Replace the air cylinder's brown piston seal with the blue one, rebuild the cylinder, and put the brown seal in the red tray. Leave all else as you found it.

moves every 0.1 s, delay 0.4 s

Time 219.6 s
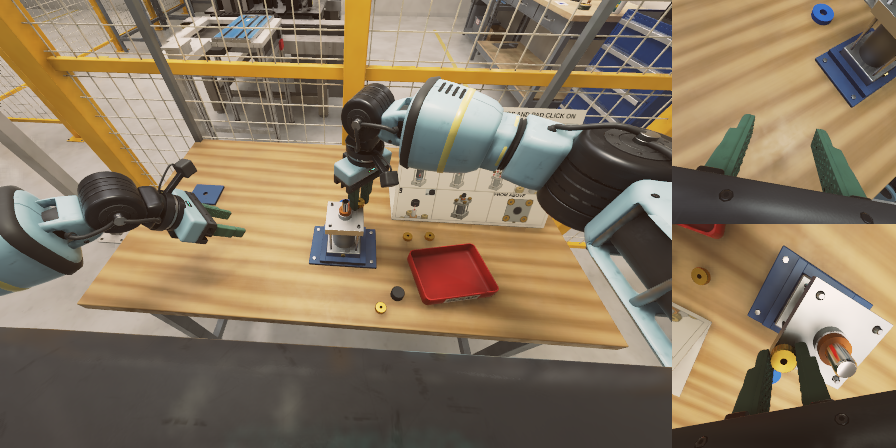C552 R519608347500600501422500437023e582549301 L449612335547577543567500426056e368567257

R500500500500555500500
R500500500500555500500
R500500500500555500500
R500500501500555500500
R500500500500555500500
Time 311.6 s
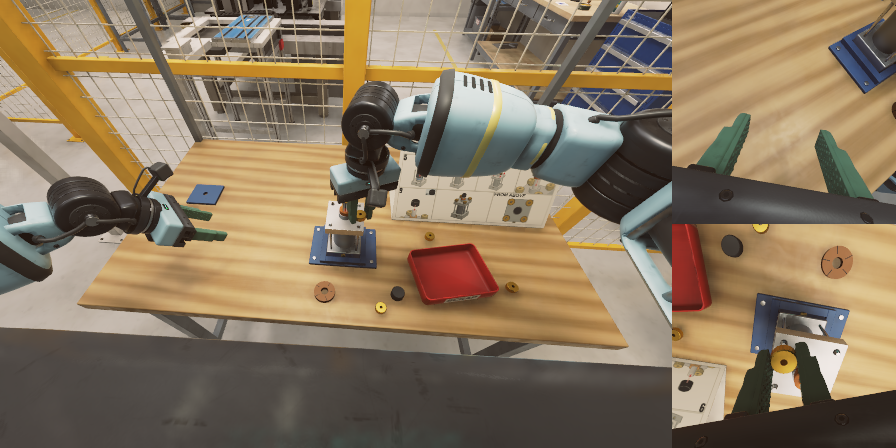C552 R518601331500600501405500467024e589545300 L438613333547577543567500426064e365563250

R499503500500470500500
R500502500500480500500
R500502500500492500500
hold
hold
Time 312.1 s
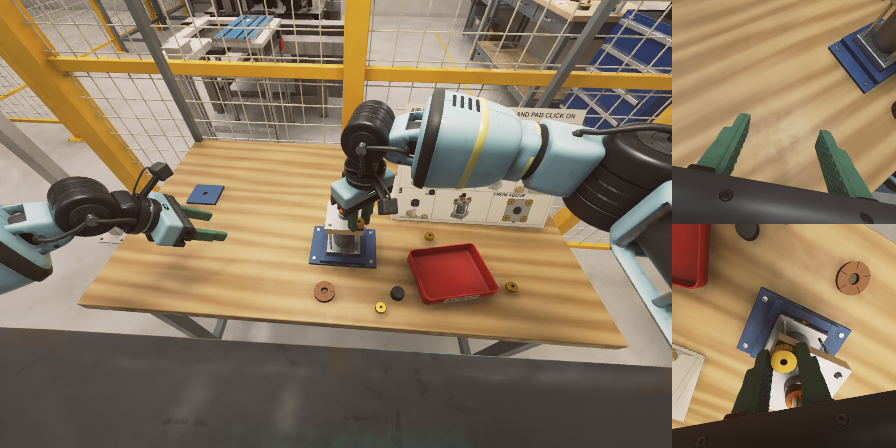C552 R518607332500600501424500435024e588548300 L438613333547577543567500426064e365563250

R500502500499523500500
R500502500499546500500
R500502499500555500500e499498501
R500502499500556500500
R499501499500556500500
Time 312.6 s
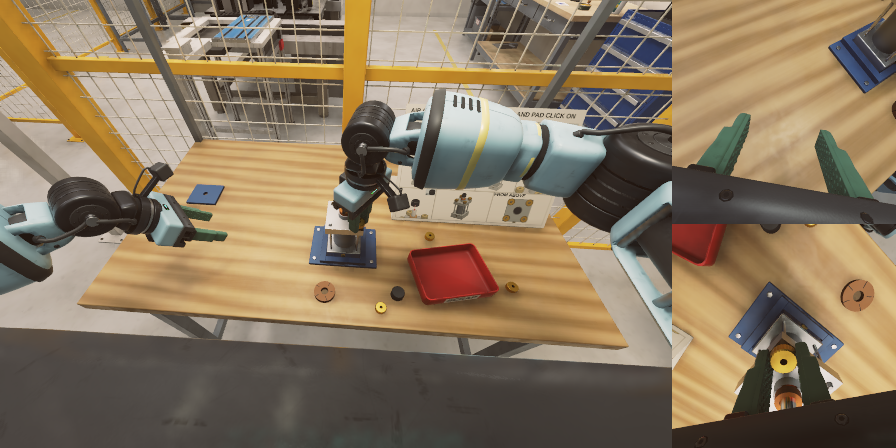C552 R518607332500600501430500429023e588548300 L438613333547577543567500426064e365563250

R499501499500556500500
R499501499500555500500
R499501499500555500500
R499501499500556500500
R498501500500556500500
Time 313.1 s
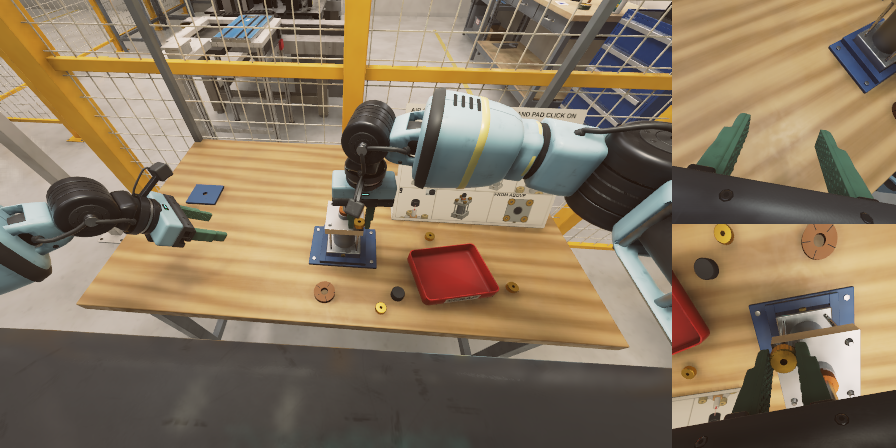C552 R518607331500600501403500524023e588548300 L438612333547577543567500426064e365563249

R498501500500556500500
R498501500500556500500
R499501500500556500500
R499500501501556500500e500498500
R499500501501555500500
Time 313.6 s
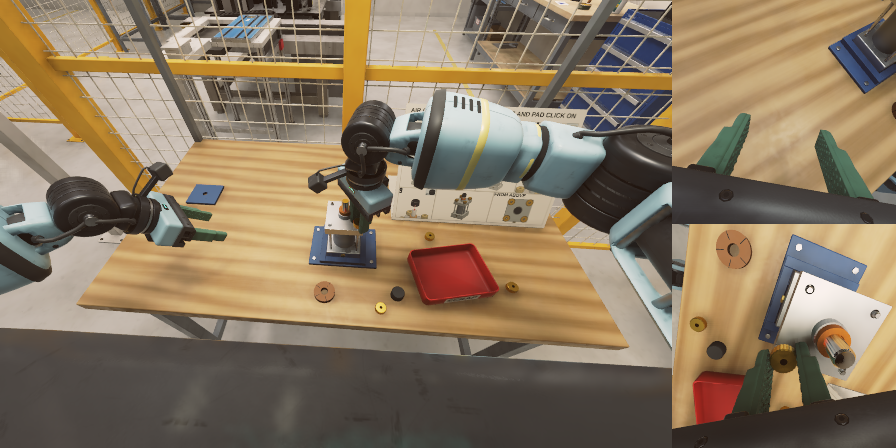C552 R518607331500600501471500596023e588549300 L438612333547577543567500426064e365563250

R499500501500555500500
R499500501501556500500
R499500501501556500500
R499500502500556500500
R500500502500556500500
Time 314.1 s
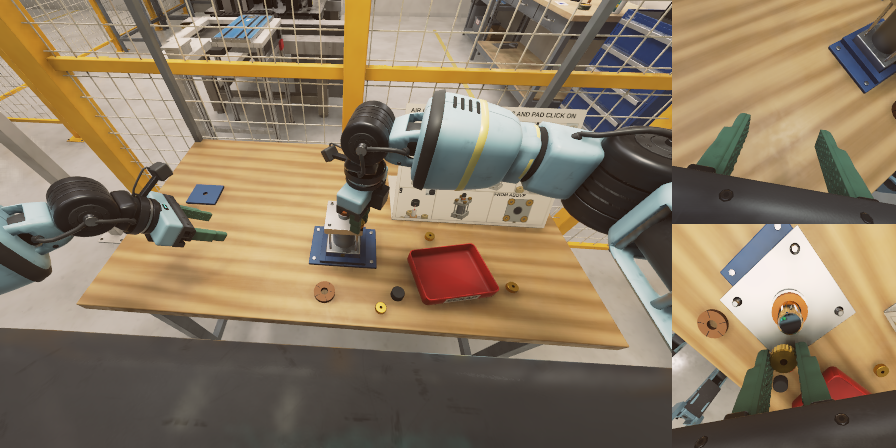C552 R518607331500600500568500573023e588549300 L438612333547577543567500426064e365563250

R500500502501556500500
R500500502501556499500
R500499501500556500500e499498500
R500499501500556500500
R500499501500556500500
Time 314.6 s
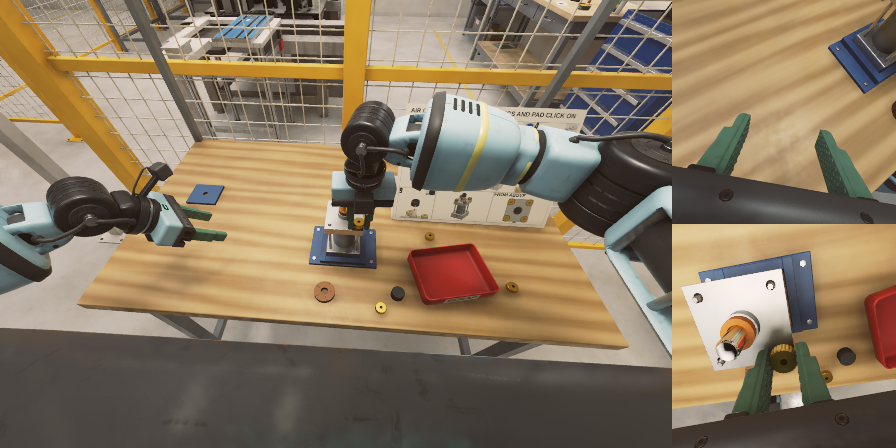C552 R518607331500600500597500477023e588551300 L438612333547577543567500426064e365563250

R501499501500552500500
R501499501500532500500
R501499501500511500500
hold
hold
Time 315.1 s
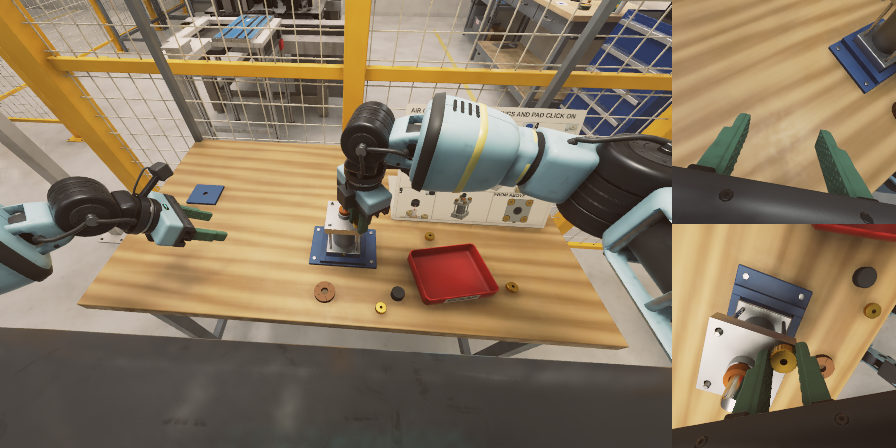C552 R517607331500600500529500404023e588551300 L438613333547577543567500426064e365563250

R501499500500476500510
R501499500500453500506
R500500500500446500500
R499501500500445500500
R499500500500445500500
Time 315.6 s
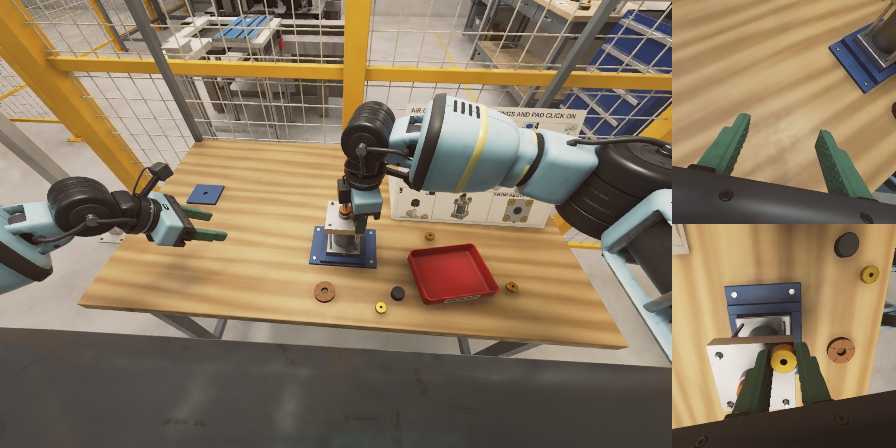C552 R518608331500600500515501401025e589551300 L438613333547577543567500426064e365563250

R500500500500445500500
R500500500500445500500
R500500500500446500500
R500500500500446500500
R500500500500445500500e500495501
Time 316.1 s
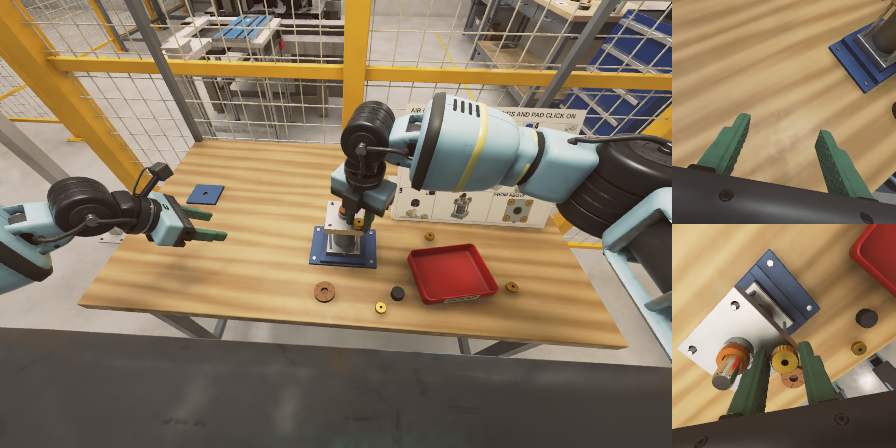C552 R518607331500600500593500462029e588551300 L438613333547577543567500426064e365563250

R500500500500445500500
R500500500500445500500
R500500500500445500500
R501500500500446500500
R500500500500446500500
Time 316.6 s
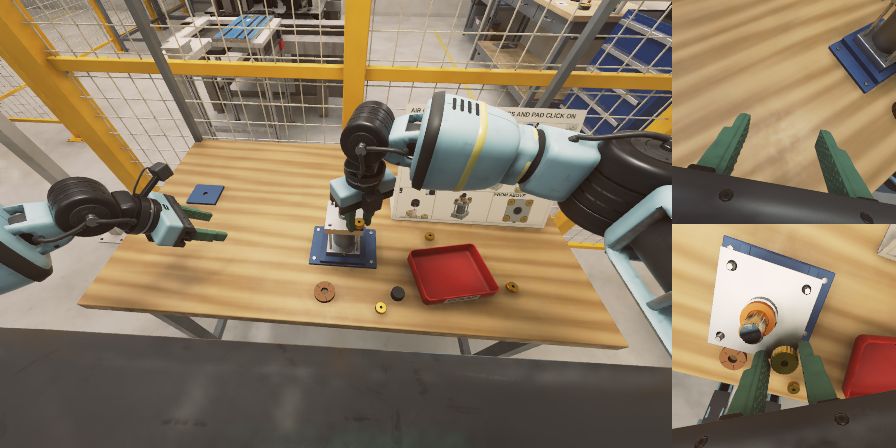C552 R517607331500600501579500561029e588549300 L438612333547577543567500426064e365563249

R500500500500445500500
R500500500500445500500
R500500500499446500500
R500500500499446500500
R500500500500445500500
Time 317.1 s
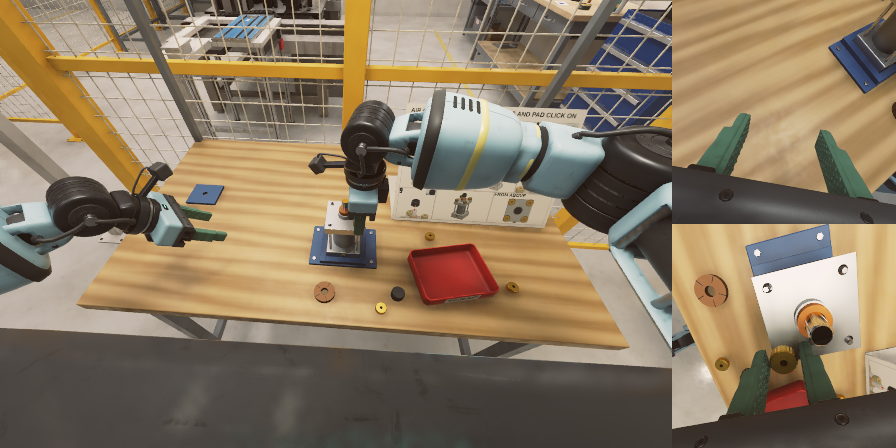C552 R517607331500600501486499599029e588549300 L438612333547577543567500426064e365563249

R500500500500445500500e500496500
R500500500500445500500
R500499500500445500500
R500500500499446500500
R500500500499446500500
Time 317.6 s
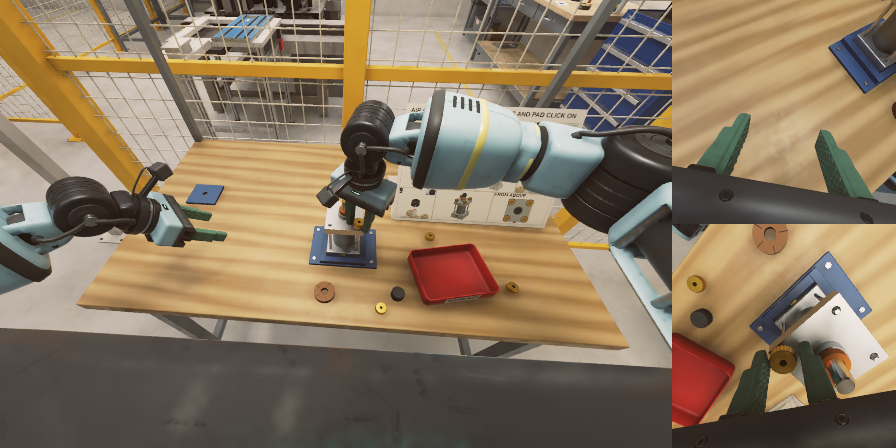C552 R518607331500600501407500538029e588548300 L438612333547577543567500426064e365563249

R500500500500449500487
R500500500500469500500
R500500500500495500500
R500500500500523500500
R500500500500545500500
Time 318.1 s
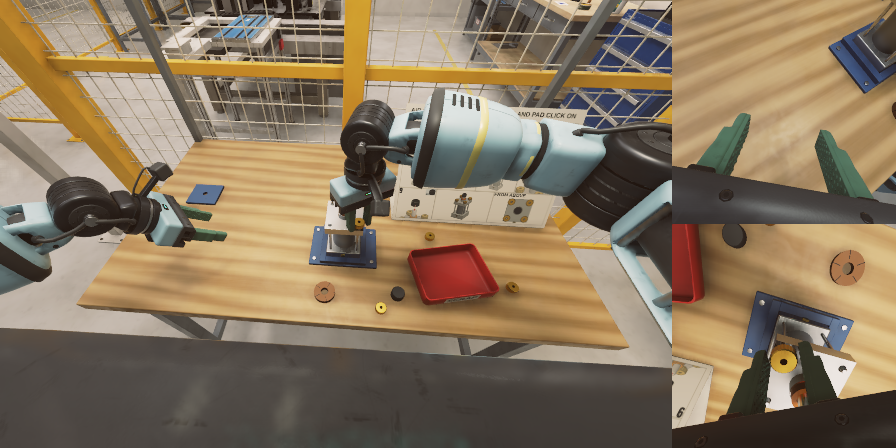C552 R518607331500600500420500439029e588548300 L438612333547577543567500426064e365563249

R500500500500554500500
R500500500500555500490e500498500
R500500500500555500500
R500500500500554500500
R500500500500554500500
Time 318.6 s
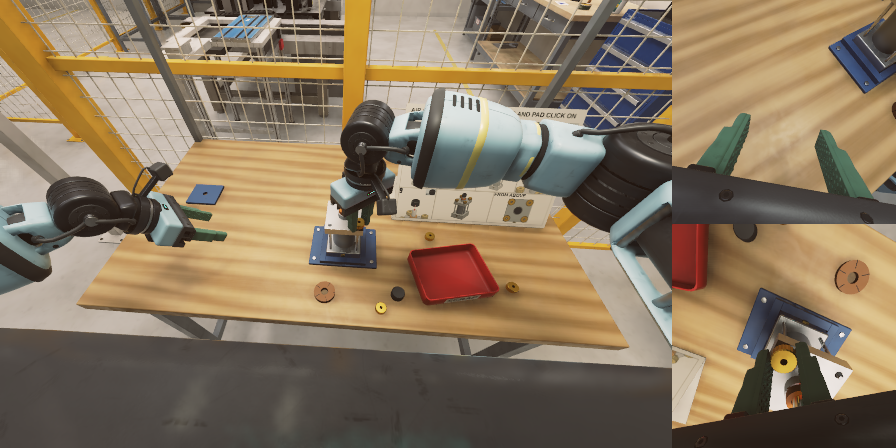C552 R518607331500600500407500464024e588548300 L438612333547577543567500426064e365563249

R499500500500555500500
R499500500500555499500
R499500500500555499500
R499500500500555500500
R500500500500555500500
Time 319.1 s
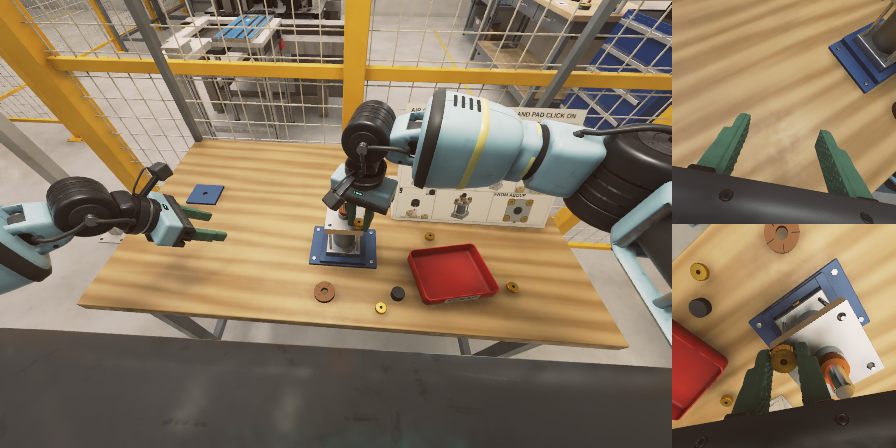C552 R518607331500600500422500563024e589548300 L438612333547577543567500426064e365563249

R500500500500554500500
R499500501500554500500e499498500
R499500501500555500500
R499500501500555500500
R500500501500555499500
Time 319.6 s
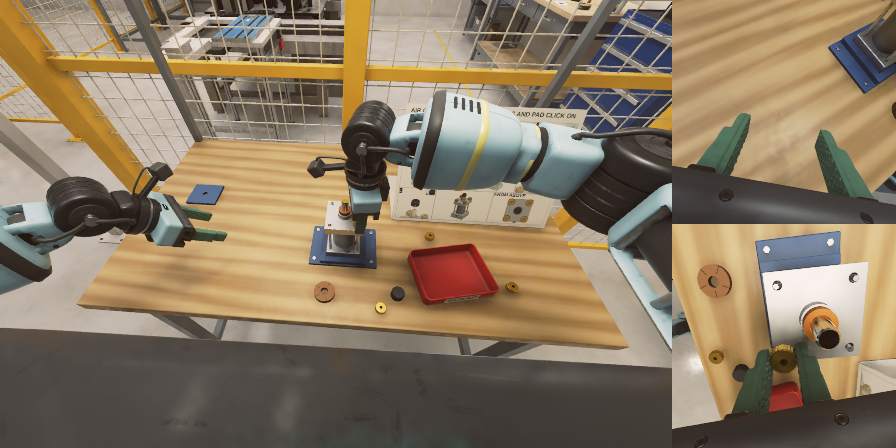C552 R518607331500600500516500599024e589550300 L438612333547577543567500426064e365563249

R500500501500555499500
R500500501500555500500
R500500501501555500500
R500500501501555499500
R500500501500555499500
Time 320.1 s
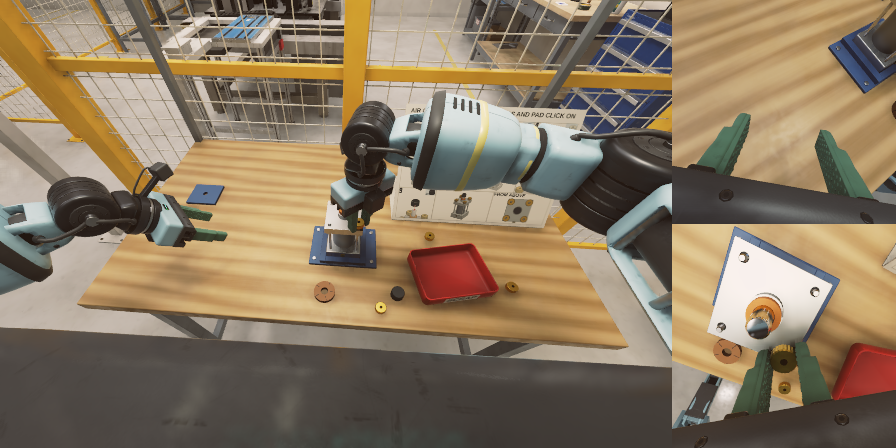C552 R518607331500600500593500536024e588550300 L438613333547577543567500426064e365563250

R500500501500554500500
R500500501500554500500e500499500
R500500501500555500500
R500500501500551500500
R500500501500532500500
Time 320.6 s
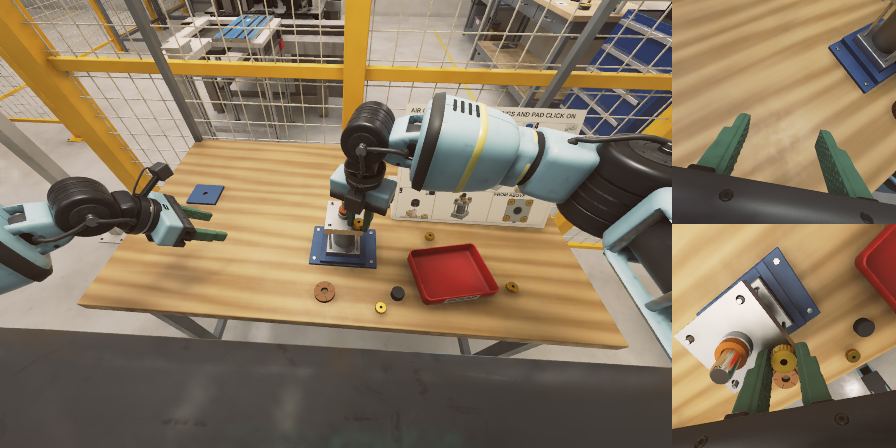C552 R518607331500600500578500437024e588551300 L438613333547577543567500426064e365563250

hold
hold
hold
R500500500500477500510
R500500500500453500506
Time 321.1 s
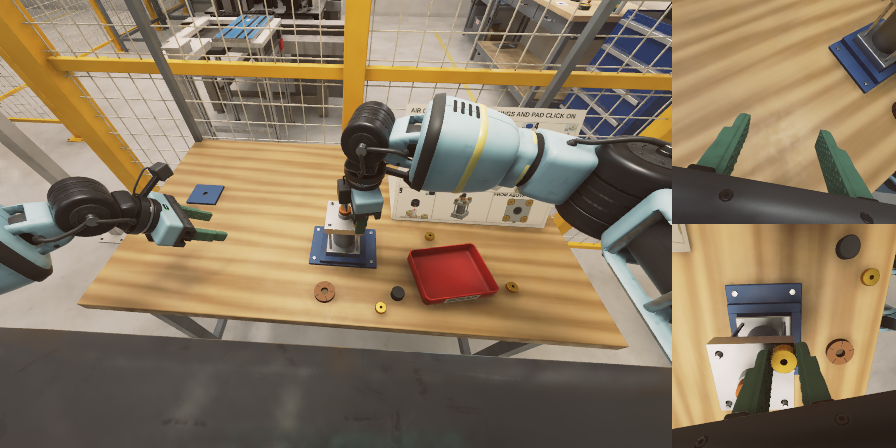C552 R517608331500600500508500400024e588552300 L438613333547577543567500426064e365563250

R500500500500445500500
R500500500500445500500
R500500500500445500500
R500500500500445500500
R500500500500446500500
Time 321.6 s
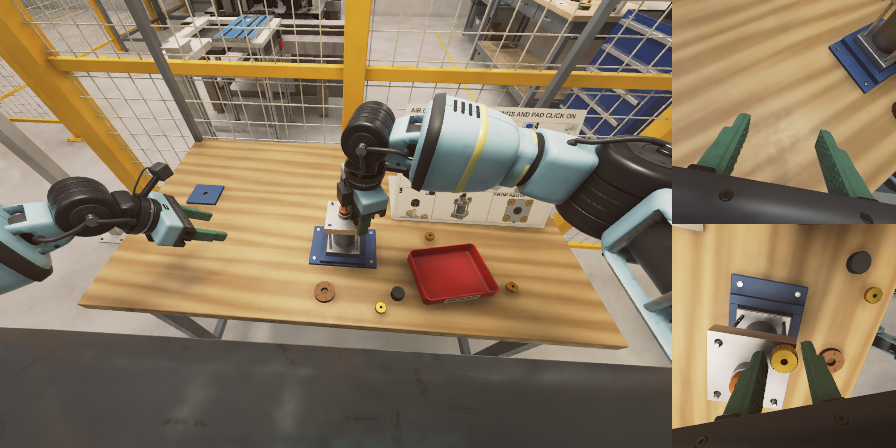C552 R518607331500600500551500414030e588551300 L438613333547577543567500426064e365563250

R500500500500446500500
R500500500500445500500e500495501
R500500500500445500500
R500500500500445500500
R500500500500446500500
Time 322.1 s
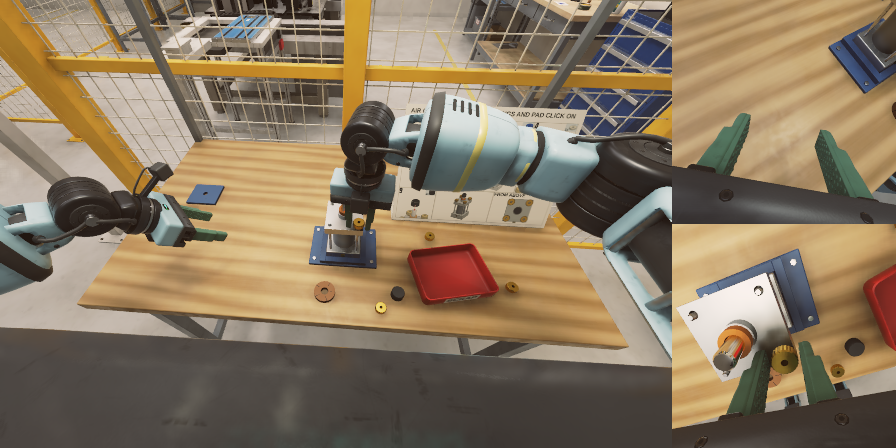C552 R518607331500600500600500501030e588551300 L438613333547577543567500426064e365563250

R500500500500446500500
R500500500500445500500
R501500500500445500500
R501500500500445500500
R500500500499445500500
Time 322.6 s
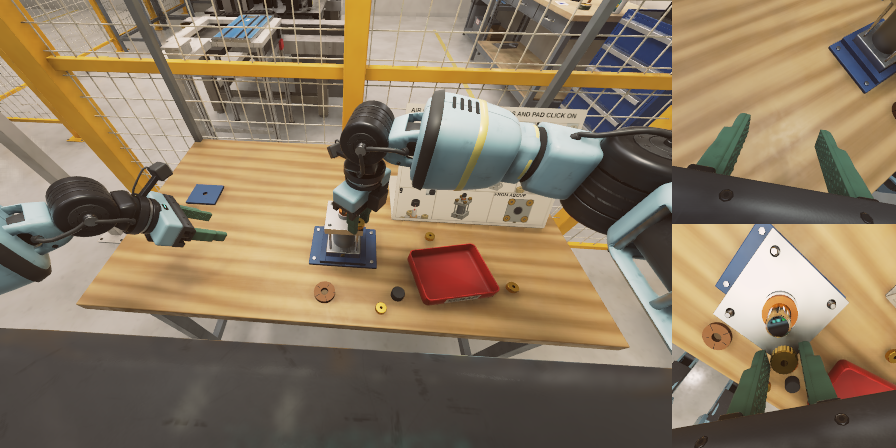C552 R517607331500600501549499587030e588549300 L438612333547577543567500426064e365563249

R500500500499446500500
R500500500500446500500
R500500500500445500500e500496500
R500500500500445500500
R499500500500445501500
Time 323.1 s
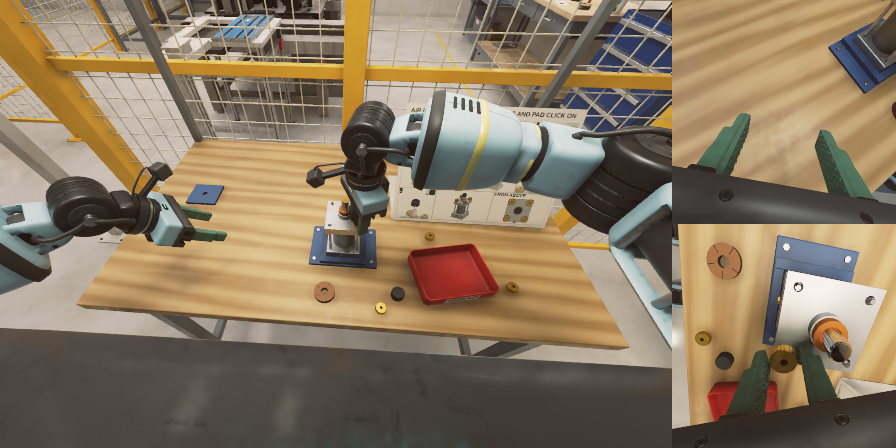C552 R518607331500600500449500586030e588549300 L438612333547577543567500426064e365563249

R500500500499446500500
R500500500500446500500
R500500500500445500500
R500500500500449500486
R500500500500470500500
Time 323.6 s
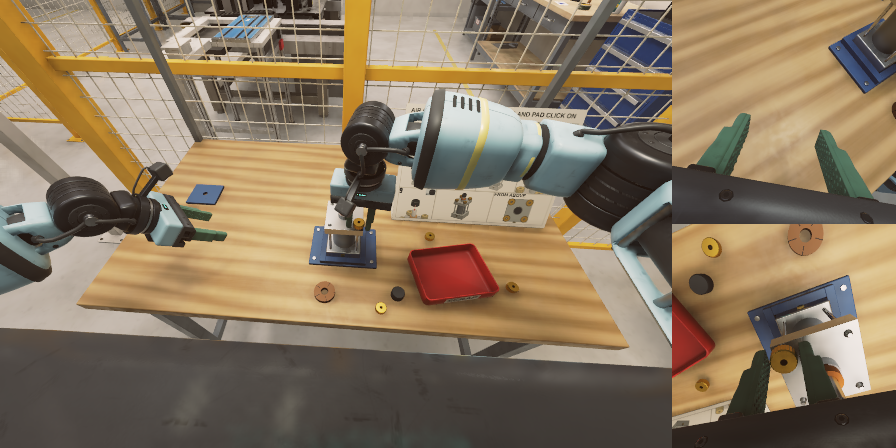C552 R518607331500600501400500499030e588548300 L438612333547577543567500426064e365563249

R500500500500495500500
R500500500500523500500
R500500500500545500500
R500500500500553500500e499497500
R500500500500554500500
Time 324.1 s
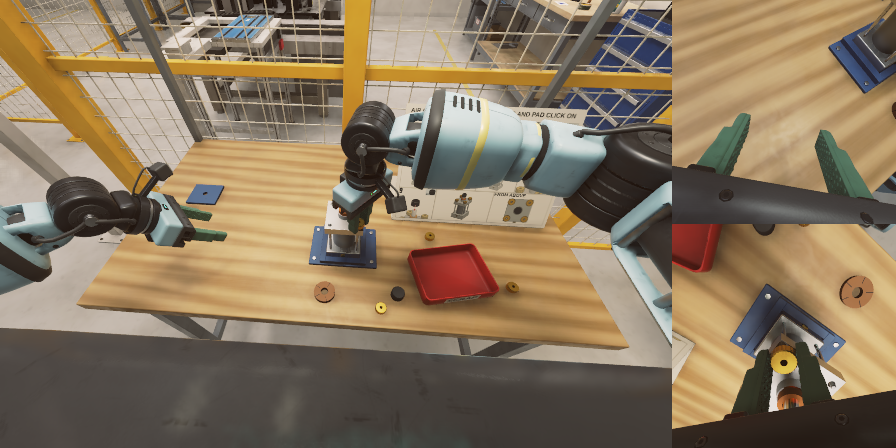C552 R518607331500600500430500429024e588548300 L438612333547577543567500426064e365563249

R500500500500555500500
R500500500500555500500
R500500500500555500500
R500500500500555500500
R500500500500555500500
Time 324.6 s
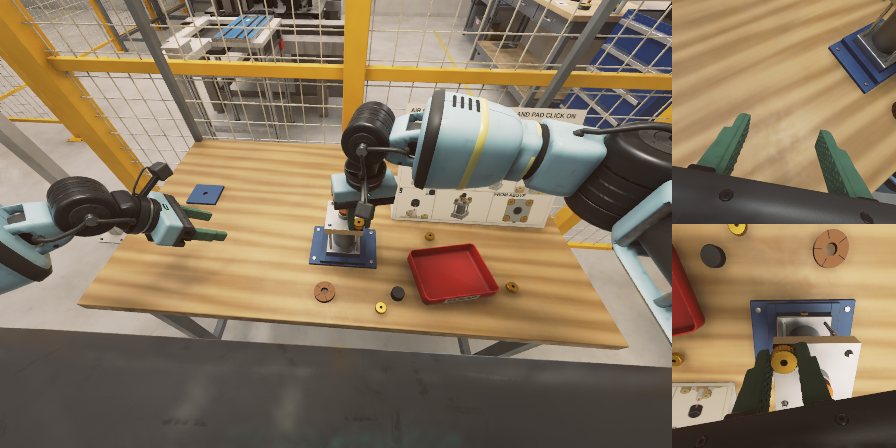C552 R518608331500600501400500507024e588548300 L438613333547577543567500426064e365563250

R500500500500554500500
R500500500500554500500
R500500500500555500500
R500500500500555500500e499498501
R500500500500555500500
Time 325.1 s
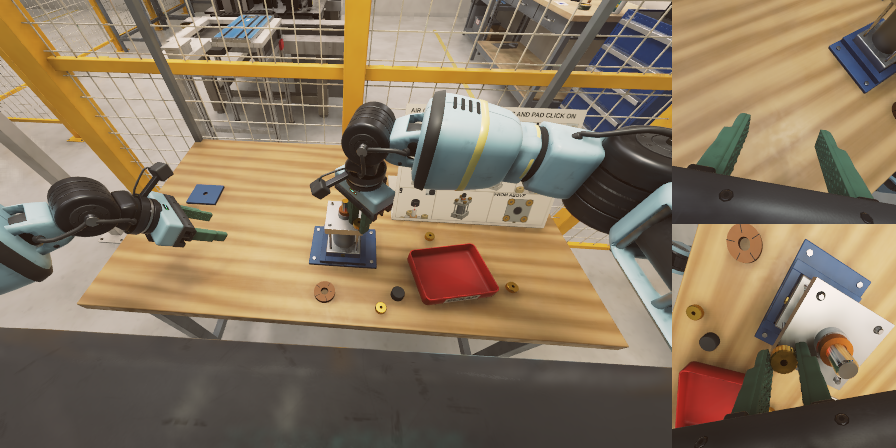C552 R518608331500600501457499590024e589549300 L438613333547577543567500426064e365563250

R500500500500555500500
R500500500500555500500
R500500500500555500500
R500500500500554500500
R500500500500554500500
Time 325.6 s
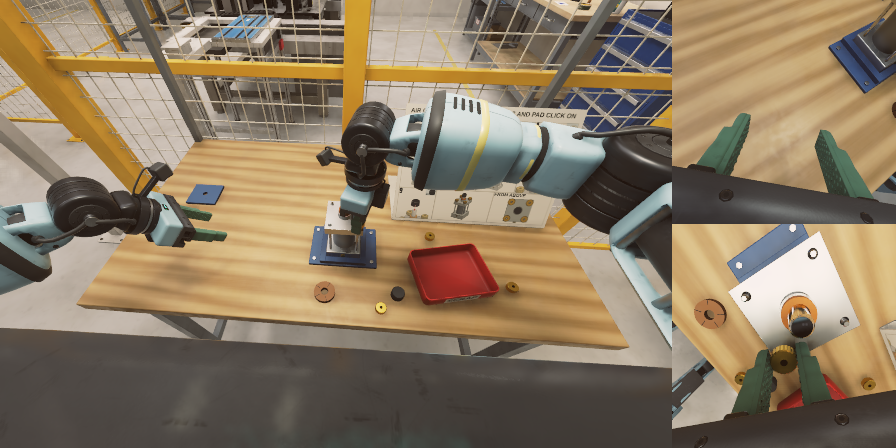C552 R518607331500600501556499583024e589549300 L438612333547577543567500426064e365563249

R500500500500555500500
R500500500500555500500
R500500500500555500500
R500500500500555500500e499499500
R500500500500554500500
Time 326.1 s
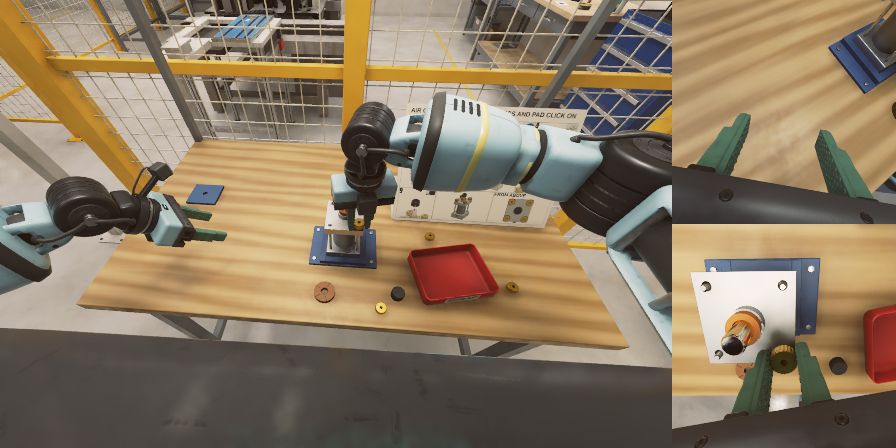C552 R518608331500600501600500493024e589550300 L438612333547577543567500426064e365563249

R500500500500554500500
R500500500500551500500
R500500500500532500500
R500500500500511500500
hold
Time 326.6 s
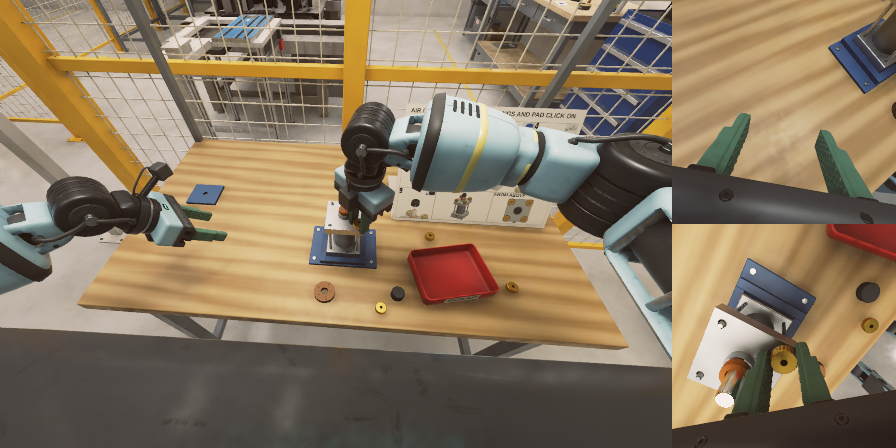C552 R518608331500600501544501410024e588551300 L438613333547577543567500426064e365563250

hold
R500500500500477500510
R500500500500453500505
R500500500500446500500
R500500500500446500500
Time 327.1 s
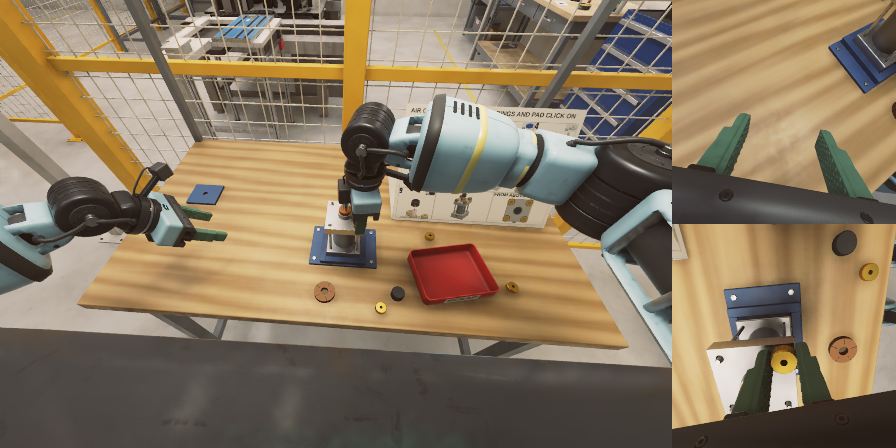C552 R518608331500600500506500400024e588552300 L438613333547577543567500426064e365563250

R500500500500445500500
R500500500500445500500
R500500500500445500500
R500500500500445500500
R500500500500446500500e500494501
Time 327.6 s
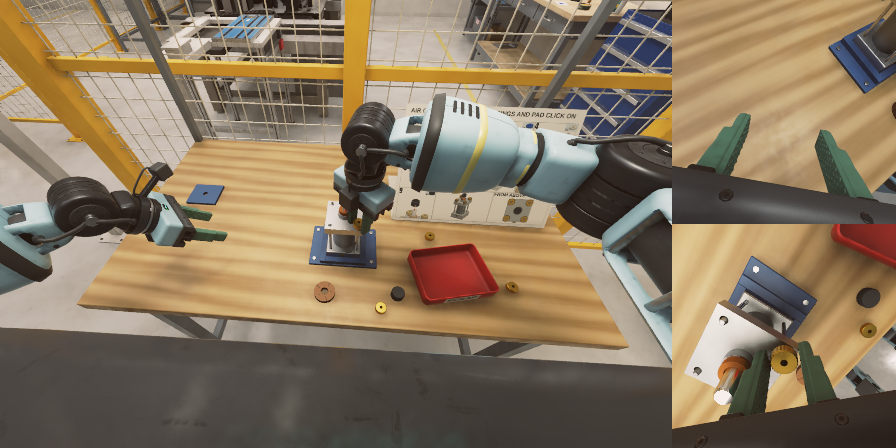C552 R518608331500600501580500440029e588551300 L438613333547577543567500426064e365563250

R500499500500446500500
R500499500500445500500
R500500500500445500500
R500500500500445500500
R500500500500445500500
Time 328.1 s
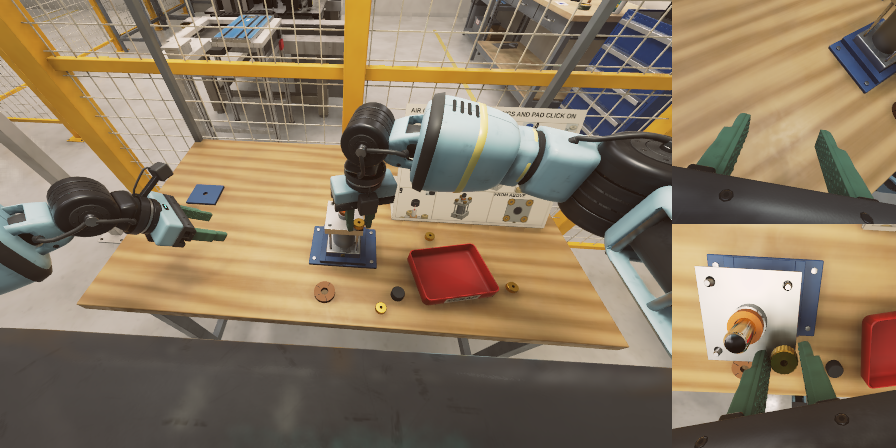C552 R518608331500600501592500540029e588549300 L438612333547577543567500426064e365563249

R500500501500446500500
R500500501499446500500
R500500500499445500500
R500500500500449500471
R500500500500470500500
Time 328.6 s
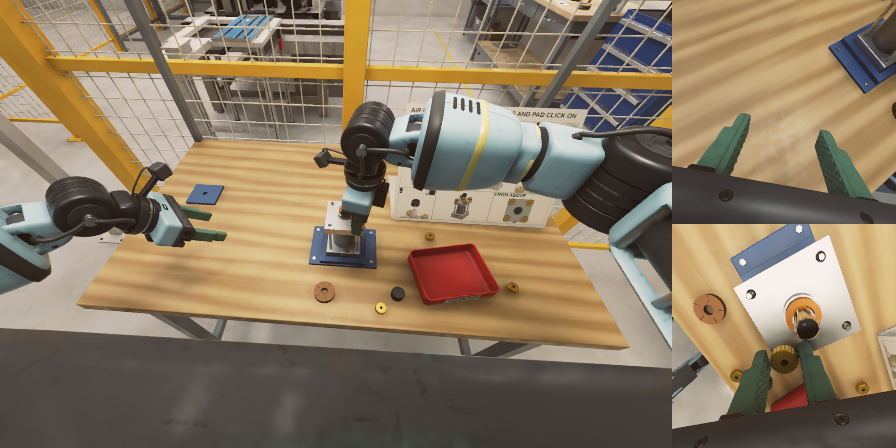C552 R518607331500600501511499599029e588549300 L438612333547577543567500426064e365563249

R500500500500495500500
R500500500500521500500
R500500500500541500500
R500500500500549500500e500498500
R500500500500549500500
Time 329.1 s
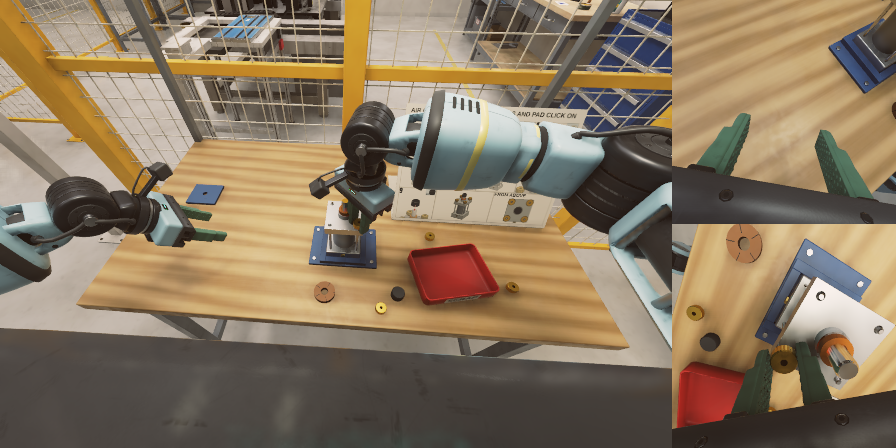C552 R518607331500600500438500578024e588549300 L438612333547577543567500426064e365563249

R500500500500549500500
R500500500500550500500
R500500500500550500500
R500500500500550500500
R500500500500550500500
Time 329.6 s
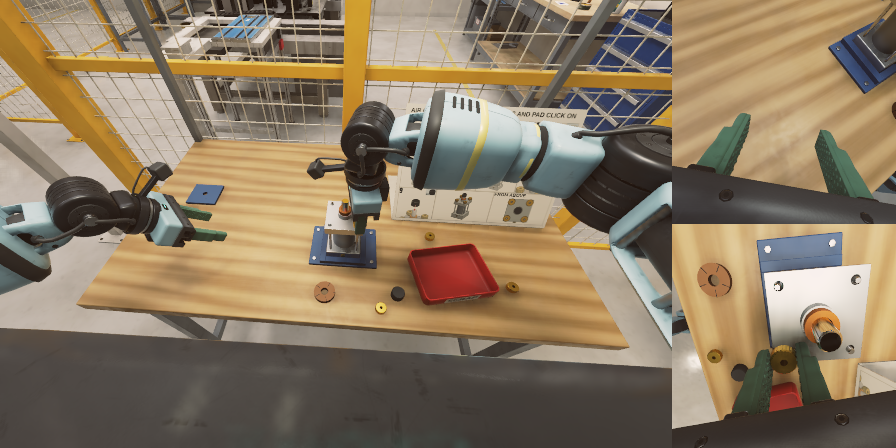C552 R518608331500600500512500599024e588549300 L438612333547577543567500426064e365563249

R500500500500550499500
R500500500500550499500
R500500500500550499500
R500500500501550499500
R500500500501550499500e499498500
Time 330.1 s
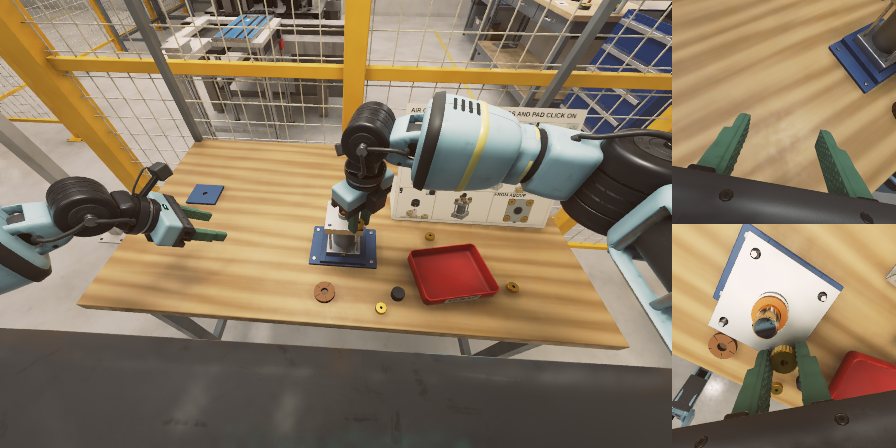C552 R518608331500600500588500548024e588550300 L438612333547577543567500426064e365563249

R500500500500549500500
R500500500500549500500
R500500500500550500500
R500500500500547500500
R500500500500529500500
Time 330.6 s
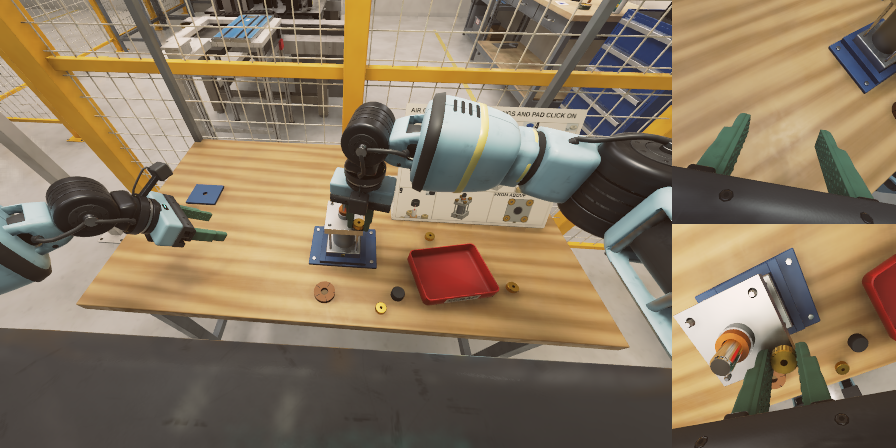C552 R518608331500600501590500456024e588550300 L438612333547577543567500426064e365563249

hold
hold
hold
R500500500500500500510
R500500500500500500507
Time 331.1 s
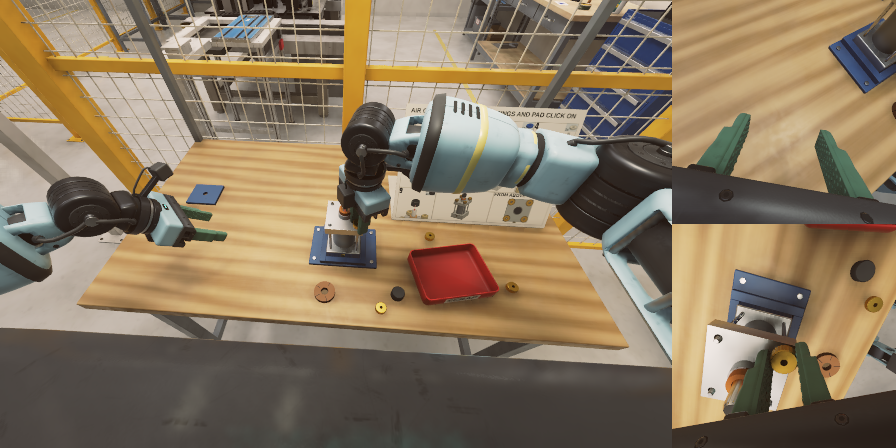C552 R518608331500600501537501407024e588552300 L438612333547577543567500426064e365563249

hold
hold
hold
hold
R500488500500496500500
